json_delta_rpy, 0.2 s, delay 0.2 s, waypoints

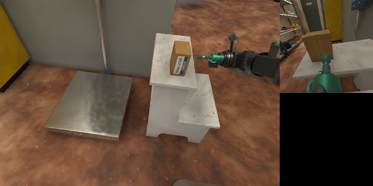R 654 206 559, 2 100 -6, 100 -2 9, 0. Camera 57 390 957, 66 5 -75, 13 -99 5

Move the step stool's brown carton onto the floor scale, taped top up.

{"arm": {"position": {"x": -21.7, "y": 34.1, "z": -3.3}, "rotation": {"roll": 3.1, "pitch": 0.0, "yaw": 2.0}}}
